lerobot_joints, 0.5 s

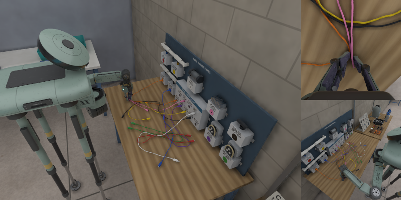R joints -108 88 88 121 -89 -93 50, 508 307 18, 1 0 -100, -89 -46 -1, 25. Torso joints 621. Base. Camera 216 -988 1072, 28 72 -63, 93 -36 0
{"j1.pos": -108.0, "j2.pos": 87.5, "j3.pos": 87.9, "j4.pos": 120.9, "j5.pos": -89.0, "j6.pos": -92.5, "j7.pos": 49.7, "grip.pos": 21, "t1.pos": 620.6, "forward.pos": 0.0, "left.pos": 0.0, "turn_left.pos": 0.0}

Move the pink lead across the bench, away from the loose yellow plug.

{"j1.pos": -105.6, "j2.pos": 90.3, "j3.pos": 84.0, "j4.pos": 123.6, "j5.pos": -93.5, "j6.pos": -94.7, "j7.pos": 44.1, "grip.pos": 21, "t1.pos": 620.5, "forward.pos": 0.0, "left.pos": 0.1, "turn_left.pos": 0.0}
